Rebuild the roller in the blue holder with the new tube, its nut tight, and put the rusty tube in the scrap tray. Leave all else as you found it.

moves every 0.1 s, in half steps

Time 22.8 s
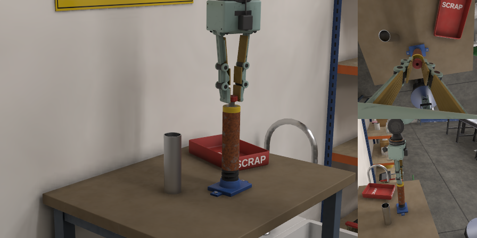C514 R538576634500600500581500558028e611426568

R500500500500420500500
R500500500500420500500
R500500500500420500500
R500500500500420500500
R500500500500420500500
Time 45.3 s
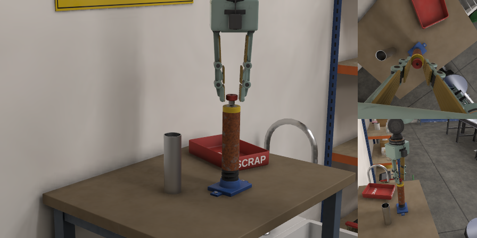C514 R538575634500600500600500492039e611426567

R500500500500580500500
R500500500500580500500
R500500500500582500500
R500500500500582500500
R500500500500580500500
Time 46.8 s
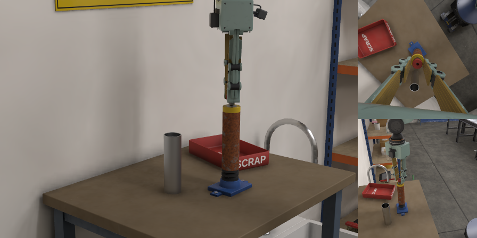C514 R538575634500600500510500401034e611426567

R500500500500446500500
R500500500502428501500
R500500500500420500500
R500500500500418500500
R500500500500420500500
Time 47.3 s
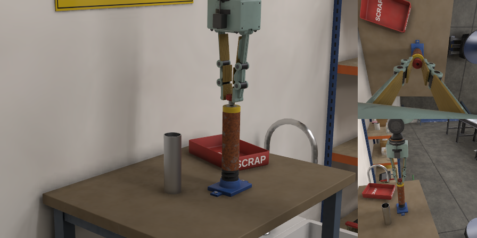C514 R538575634500600500571500430028e611426567

R500500500500420500500
R500500500500418500500
R500500500500418500500
R500500500500418500500
R500500500500420500500
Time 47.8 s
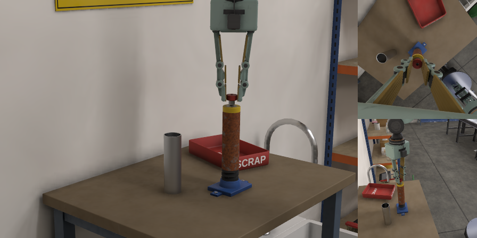C514 R538575634500600500600500500028e611426568

R500500500500420500500
R500500500500418500500
R500500500500418500500
R500500500500418500500
R500500500500418500500
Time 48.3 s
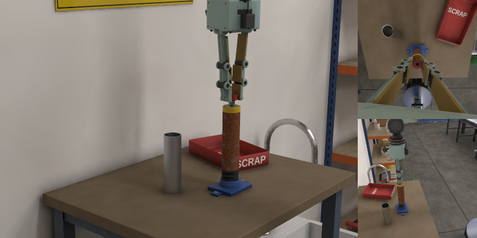C514 R538575634500600500572500570028e611426568

R500500500500420500500
R500500500500420500500
R500500500500418500500
R500500500500418500500
R500500500500420500500
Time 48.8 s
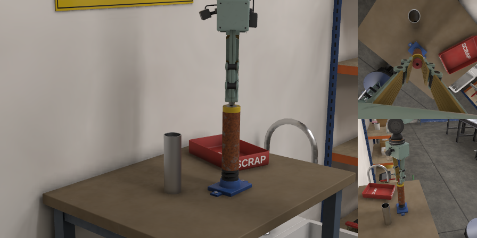C514 R538575634500600500503500600028e611426568

R500500500500418500500
R500500500500418500500
R500500500500418500500
R500500500500418500500
R500500500500418500500
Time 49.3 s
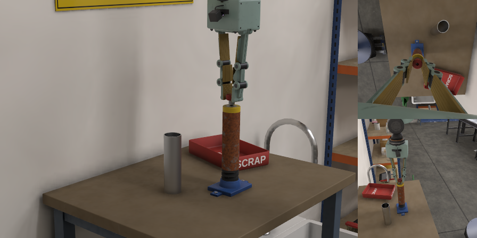C514 R538575634500600500432500573028e611426567

R500498500500420500500
R500498500500420500500
R500496500500418500500
R500496500500418500500
R500496500500420500500
